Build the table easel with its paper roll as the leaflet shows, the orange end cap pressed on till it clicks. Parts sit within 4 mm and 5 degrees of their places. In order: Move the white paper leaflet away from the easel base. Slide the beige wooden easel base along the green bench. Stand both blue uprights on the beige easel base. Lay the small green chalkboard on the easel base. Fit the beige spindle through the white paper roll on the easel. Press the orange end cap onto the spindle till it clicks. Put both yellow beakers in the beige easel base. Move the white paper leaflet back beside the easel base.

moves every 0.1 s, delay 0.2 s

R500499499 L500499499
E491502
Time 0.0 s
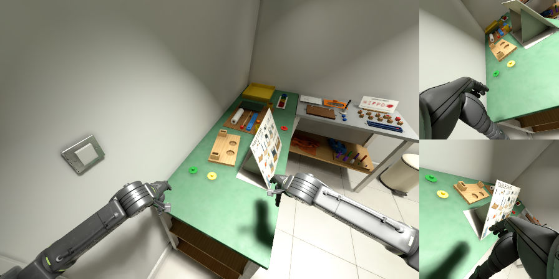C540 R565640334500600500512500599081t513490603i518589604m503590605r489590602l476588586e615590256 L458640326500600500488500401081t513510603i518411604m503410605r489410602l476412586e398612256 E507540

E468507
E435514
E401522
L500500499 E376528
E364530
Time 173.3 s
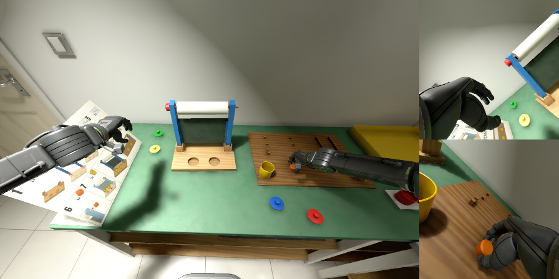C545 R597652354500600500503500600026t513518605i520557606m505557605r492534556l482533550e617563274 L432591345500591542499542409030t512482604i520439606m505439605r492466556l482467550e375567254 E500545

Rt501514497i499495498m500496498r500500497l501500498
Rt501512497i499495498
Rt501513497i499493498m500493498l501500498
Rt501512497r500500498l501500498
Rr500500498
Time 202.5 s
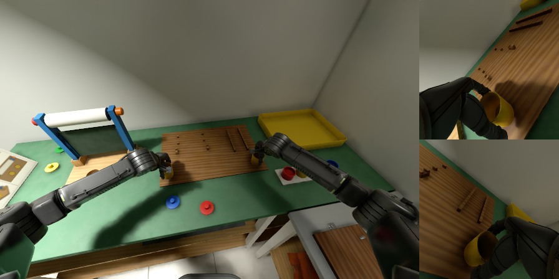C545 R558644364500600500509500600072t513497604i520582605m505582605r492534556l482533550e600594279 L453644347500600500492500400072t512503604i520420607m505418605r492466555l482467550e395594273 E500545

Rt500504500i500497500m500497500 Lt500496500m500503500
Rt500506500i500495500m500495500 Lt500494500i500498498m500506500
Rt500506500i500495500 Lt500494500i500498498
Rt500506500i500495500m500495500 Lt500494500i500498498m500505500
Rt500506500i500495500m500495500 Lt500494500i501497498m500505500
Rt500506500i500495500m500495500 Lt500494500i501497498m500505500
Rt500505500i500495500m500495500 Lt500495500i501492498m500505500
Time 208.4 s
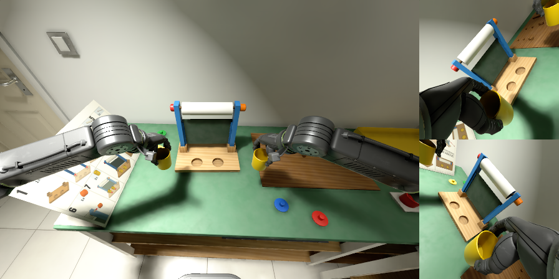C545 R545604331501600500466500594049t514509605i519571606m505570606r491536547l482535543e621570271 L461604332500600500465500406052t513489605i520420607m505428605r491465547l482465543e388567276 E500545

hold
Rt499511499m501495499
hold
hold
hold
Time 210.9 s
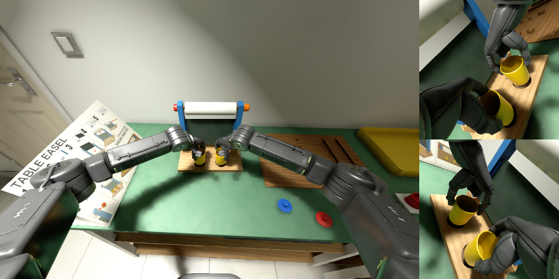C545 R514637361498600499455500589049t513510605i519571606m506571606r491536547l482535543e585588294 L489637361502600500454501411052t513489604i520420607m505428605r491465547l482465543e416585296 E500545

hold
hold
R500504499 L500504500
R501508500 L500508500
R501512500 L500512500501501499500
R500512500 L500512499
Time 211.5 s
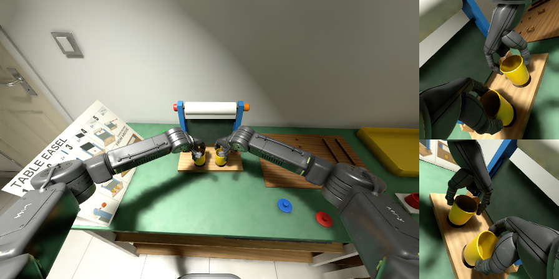C545 R514638361498600499455500589048t513510605i521571605m505570605r491536547l482535543e585588294 L488638361502600500454501411052t513489604i520420607m505428605r491465547l482465543e416586296 E500545

R500513499500500499500 L500514499
R500513499 L500513499500500500500
R500510499 L500510499
R500506499
hold
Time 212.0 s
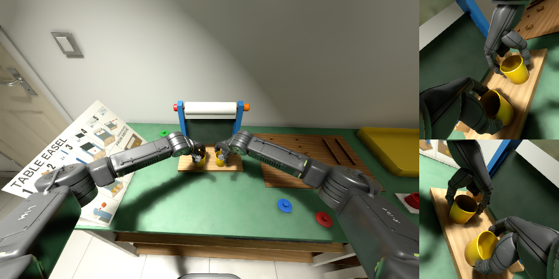C545 R515643361499600499455501589048t513510605i521571605m505570605r491536547l482535543e584590293 L488643361503600501454502411052t513489604i520420607m505428605r491465547l482465543e417588295 E500545

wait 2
Ri498494500m501495499 L500500499
hold
Rt500505500i499497500m500498500 Lt499496500m500504500
Rt499500500i501500500m499500500 Lt501500500m500501500
Rt500499500i501501500m499501500 Lt500501500i500499500m500499500
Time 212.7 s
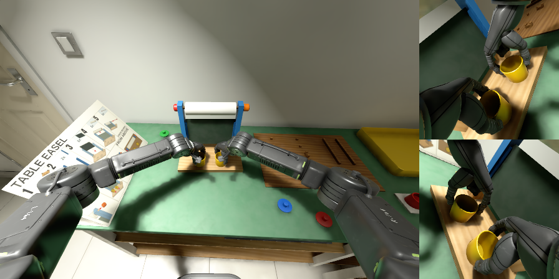C545 R515644362499600499455501589050t513508605i520572605m505571605r491536547l482535543e583591293 L488645361503600501454502411053t513489605i520420607m505427605r491465547l482465543e417589295 E500545

Rt500498500i501502500m500502500 Lt500502500i500498500m500498500
Rt500498500i500502500m500502500 Lt500502500i500497500m500498500
Rt500497500i500503500m500503500 Lt500503500i500497499m500497500
Rt500492500i500507500m500508500r500500502l500499502 Lt500509500i500496499m500494500r500500502l500501503
Ri499506500m501507500r500499503l500499503 Lt500509500i500495499m500495500r500501503
Rr500498506l501498504 Lt500508500r500501506l500502505
Rl500500503
Rl500500501 Li500499500l500500503
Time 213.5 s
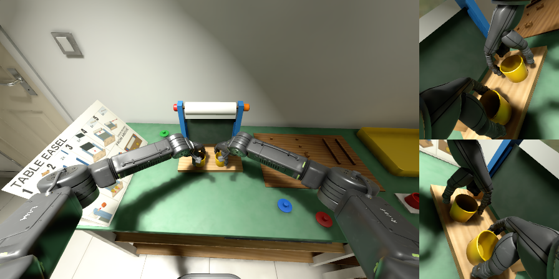C545 R515645361499600499455501589066t513501605i520579605m505579605r491535549l481534545e583591293 L488645361503600501454502411068t513498605i520415606m505421605r491466549l481466545e417589295 E500545

Rr500500502l500500501 Li500501500r500500502l501500501
Rr500500502l500500501 Lr500500502l501500501
Li500502500l501500501
R500492499r500500502l500500501 L500492499i500504500
R500480499 L500480499r500500501l500500501
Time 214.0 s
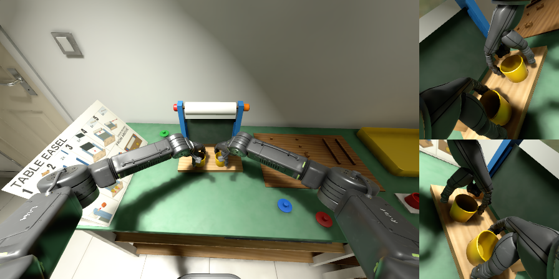C545 R515645361499600499455501589068t513499605i520580605m505580605r491534554l481534548e583591293 L488645361503600501454502411070t513501605i520416606m505420605r491466554l482467549e417589295 E500545

R504467493 L496467494e489484502
R512459484l501500501 L488459484e478480498
R522456473 L479456472
R531456463 L471457461
R539459458l500499501 L465459453
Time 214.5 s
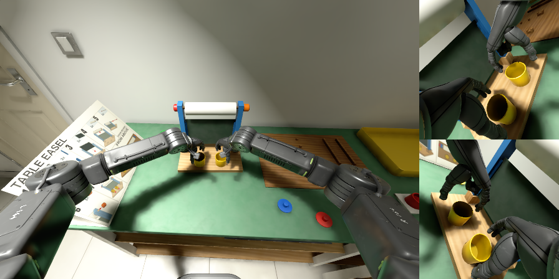C545 R516635359499600499455500589068t513499605i520580605m505580605r491534556l482534549e586588293 L486635359503600501454502411068t513501605i520420606m505420605r491466555l482467550e414585295 E500545

R546463457e551476469 L463463447
R551468458 L462468445
R553472460 L463472444
R549476464 L466476449
R542481469 L472481456
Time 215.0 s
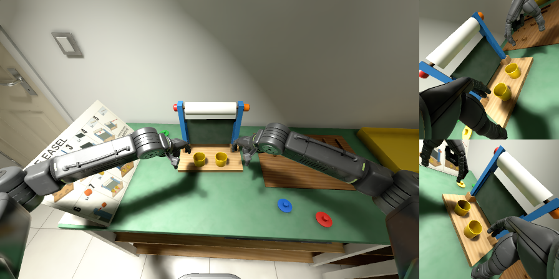C545 R533620344499600500455500589068t513499605i520580605m506580605r491534556l482533550e605580283 L473620341503600502454503411068t513501605i520420606m505420605r491466555l482467550e396578285 E500545

R530486478 L479486468
R518492487 L488493481
hold
L498499497
hold
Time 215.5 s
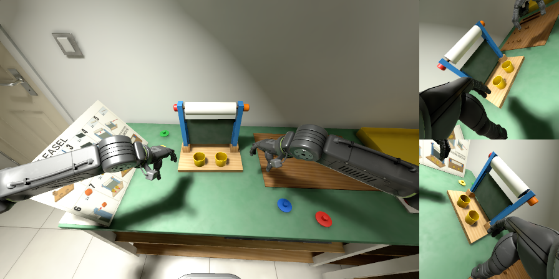C545 R546614334499600499455500589068t513499605i520580605m506580605r491534556l482533550e618573270 L463614327503600501454502411068t513501605i520420606m505420605r491466555l482467550e383572273 E500545

hold
L500498498
R500495499e500495501 L500495498e500493501
R500488499e500488501 L500488499e500486502
R500479499e500480501 L500479499e500479502
R500471499e500475501 L500471499e500475502
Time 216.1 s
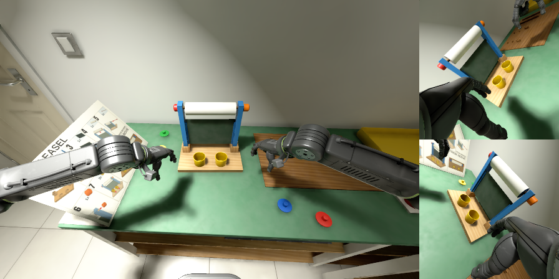C545 R547614334499600499455501589068t513499605i520580605m506580605r491534556l482533550e619572269 L463613326503600501454502411068t513501605i520420606m505420605r491466555l482467550e383572272 E500545

R500470499e500474501 L500470499e501474501
R500469499e499473501 L500470499e501473501
R500470499e499472501 L500471499e501472501
R500471499e499472501 L500471499e501472501
R500472499e500472501 L500472499e500472501
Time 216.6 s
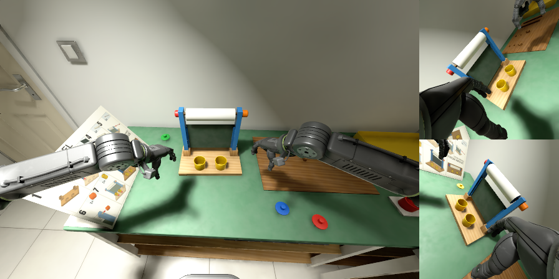C545 R547612334499600499455501589068t513499605i520580605m506580605r491534556l482533550e619571269 L463612326503600501454502411068t513501605i520420606m505420605r491466555l482467550e383570272 E500545

R500474499e500475501 L500474499e500475501
R500477499e499477501 L500477499e500477500
R500477499e499477500 L500477499e501477500
R500479499e499475500 L500479499e501476500
R500485499 L500485499e501482500
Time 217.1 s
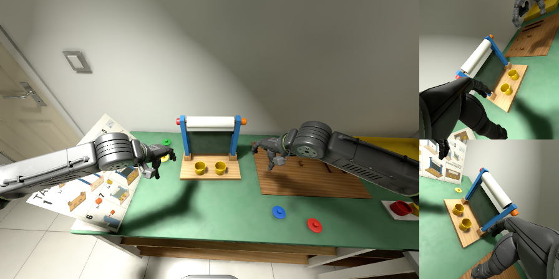C545 R547611334499600499455501589068t513499605i520580605m506580605r491534556l482533550e619571269 L463611327503600501454502411068t513501605i520420606m505420605r491466555l482467550e383570272 E500545

hold
hold
hold
hold
L488495499500499500500
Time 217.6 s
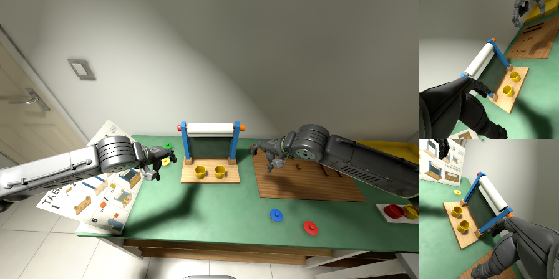C545 R547614334499600499455501589068t513499605i520580605m506580605r491534556l482533550e619572269 L463614327503600501454502411068t513501605i520420606m505420605r491466555l482467550e383571272 E500545

L476491498500498501500
L461487498500496501500
L452484499500495501500
L445481499500494501500
L443480500500494501500
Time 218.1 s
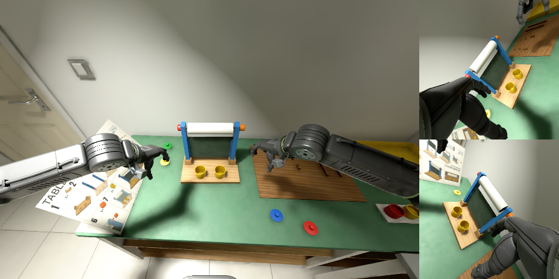C545 R547614334499600499455501589068t513499605i520580605m506580605r491534556l482533550e619572269 L455611326502600501456501410068t513501605i520420606m505420605r491466555l482467550e380569267 E500545

L444481499500495501500
L447482499499495502500
L455485499499496501500
L464488499500496501500
L478492499
